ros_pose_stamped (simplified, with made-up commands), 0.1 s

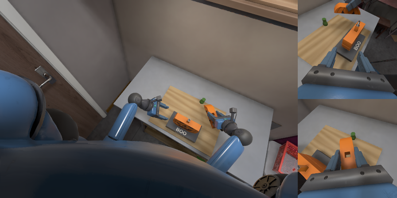R 456 -291 168, 69 29 -67, 39 -92 0, 42. L 386 -10 169, 11 -79 -61, -99 -15 0, 64. Base. Camera 91 17 899, 44 12 -89, 26 -96 0
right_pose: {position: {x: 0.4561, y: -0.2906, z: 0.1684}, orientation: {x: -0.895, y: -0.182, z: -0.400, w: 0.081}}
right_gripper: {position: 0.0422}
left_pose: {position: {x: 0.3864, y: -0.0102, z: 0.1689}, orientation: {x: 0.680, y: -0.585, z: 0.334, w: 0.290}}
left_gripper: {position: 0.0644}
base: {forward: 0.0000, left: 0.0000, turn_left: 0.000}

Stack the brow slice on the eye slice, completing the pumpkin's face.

right_pose: {position: {x: 0.4459, y: -0.2649, z: 0.1881}, orientation: {x: -0.876, y: -0.255, z: -0.391, w: 0.118}}
right_gripper: {position: 0.0323}
base: {forward: 0.0000, left: -0.0001, turn_left: 0.000}
